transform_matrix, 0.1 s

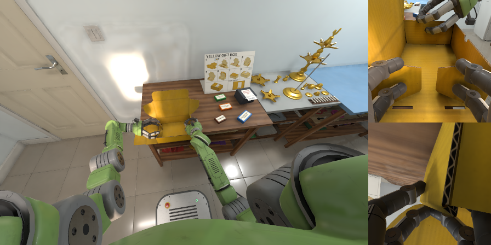R 557 -117 853, 84 2 -53, -15 96 -21, 6, tips 18 -11 146, 18 12 143, -18 5 148, -18 -5 147. L 546 101 839, -3 -97 -23, -100 3 0, 64, tips 19 39 146, 18 -40 146, -18 -39 146, -18 39 146. Base. Head -8 55. Camera 102 -9 1512, 57 -8 -82, -14 -99 0
right matrix: -0.512 -0.155 0.845 0.557 -0.263 0.965 0.017 -0.117 -0.817 -0.214 -0.535 0.853; gripper: 0.006; thumb: 0.018 -0.011 0.146; index: 0.018 0.012 0.143; middle: -0.018 0.005 0.148; ring: -0.018 -0.005 0.147
left matrix: -0.005 -1.000 -0.026 0.546 -0.228 0.027 -0.973 0.101 0.974 0.002 -0.228 0.839; gripper: 0.064; thumb: 0.019 0.039 0.146; index: 0.018 -0.040 0.146; middle: -0.018 -0.039 0.146; ring: -0.018 0.039 0.146
base: 0.000 0.000 0.000
head: -0.141 0.959

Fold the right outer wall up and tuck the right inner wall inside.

right matrix: -0.523 -0.157 0.838 0.557 -0.263 0.965 0.017 -0.117 -0.811 -0.211 -0.545 0.842; gripper: 0.000; thumb: 0.018 0.002 0.140; index: 0.018 -0.002 0.137; middle: -0.018 -0.020 0.134; ring: -0.018 0.020 0.133
left matrix: -0.002 -1.000 -0.025 0.547 -0.230 0.025 -0.973 0.100 0.973 0.003 -0.230 0.838; gripper: 0.063; thumb: 0.018 0.039 0.147; index: 0.018 -0.039 0.147; middle: -0.018 -0.039 0.147; ring: -0.018 0.040 0.146
